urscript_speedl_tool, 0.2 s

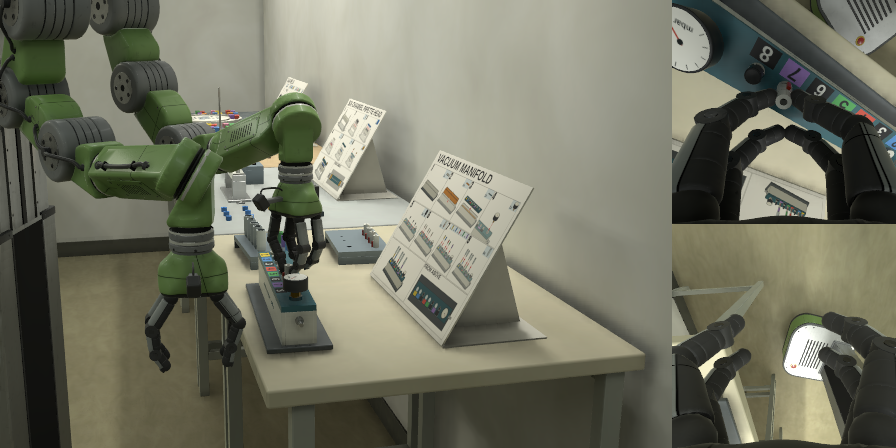R -191 450 1102, 0 100 0, -98 0 -20, 68, tips 18 -42 146, 18 42 146, -18 42 146, -18 -42 147. L -69 421 1447, 0 100 0, -68 0 73, 9, tips 19 12 147, 18 -13 147, -18 -6 144, -18 8 144. Base. Camera 1384, 0 23 97, 100 0 0

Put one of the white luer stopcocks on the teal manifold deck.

speedl(in_tool([0.000, 0.000, 0.000, 0.00, 0.00, 0.00]), a=5) # right
rq_move(117) # right
set_thumb([0.000, 0.000, 0.000]) # right
set_index([0.000, 0.000, 0.000]) # right
set_middle([0.000, 0.000, 0.000]) # right
set_ring([0.000, 0.000, 0.000]) # right
speedl(in_tool([0.000, 0.000, 0.000, 0.00, 0.00, 0.00]), a=5) # left
rq_move(232) # left
set_thumb([0.000, 0.014, 0.003]) # left
set_index([0.000, -0.013, 0.002]) # left
set_middle([0.000, -0.005, 0.000]) # left
set_ring([0.000, 0.005, 0.000]) # left
set_base([0.000, 0.000, 0.00])
